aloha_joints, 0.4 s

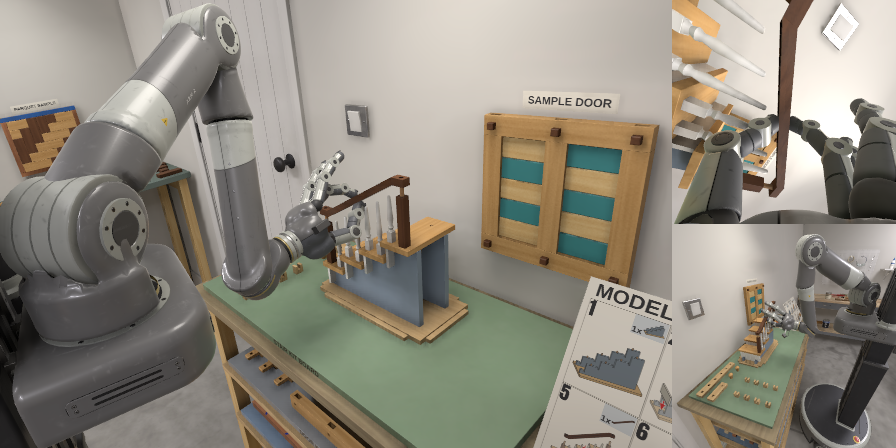R joints -46 58 -10 140 85 -143 42, 548 219 297, 96 25 15, -25 45 86, 6, tips 0 -16 175, 30 95 176, 0 13 177, -30 94 176. Torso joints 880. Base. Camera 93 -557 647, 43 81 -41, 86 -50 -11
[-0.798, 1.010, -0.175, 2.446, 1.475, -2.497, 0.738, 0.04, 0.000, -0.016, 0.175, 0.030, 0.095, 0.176, 0.000, 0.013, 0.177, -0.030, 0.094, 0.176, 0.880, 0.000, 0.000, 0.000]

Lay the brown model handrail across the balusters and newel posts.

[-0.805, 1.039, -0.178, 2.430, 1.498, -2.510, 0.761, 0.00, 0.000, 0.010, 0.161, 0.030, 0.095, 0.176, 0.000, -0.029, 0.151, -0.030, 0.094, 0.176, 0.880, 0.000, 0.000, 0.000]
